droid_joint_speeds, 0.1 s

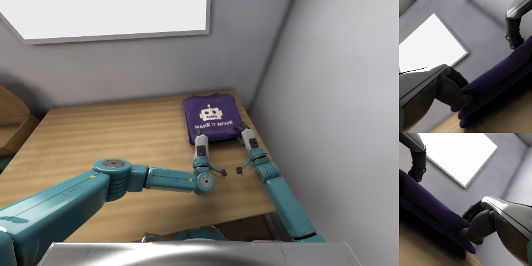R joints 3 15 -13 98 11 5 5, 553 -177 60, 80 24 -54, 54 9 84, 13, tips 15 33 124, 21 61 125, 4 61 125. L joints 54 6 -104 83 -47 -96 112, 525 -11 60, 84 3 -54, -54 -9 -84, 15, tips 16 -33 124, 21 -63 125, 4 -63 126. Torso joints 267. Base. Head 0 52. Camera 159 0 554, 62 0 -79, 0 -100 0

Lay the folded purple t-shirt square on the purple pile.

[0.01, 0.00, 0.01, 0.03, 0.00, -0.04, 0.00, 0.72, 0.004, -0.034, 0.001, 0.000, 0.017, 0.002, -0.001, 0.022, 0.003, 0.02, 0.01, 0.02, 0.04, 0.01, 0.00, -0.03, 0.70, -0.005, 0.024, -0.002, 0.000, 0.000, 0.000, 0.000, 0.000, 0.000, 0.000, 0.000, 0.000, 0.00, 0.00, 0.00]
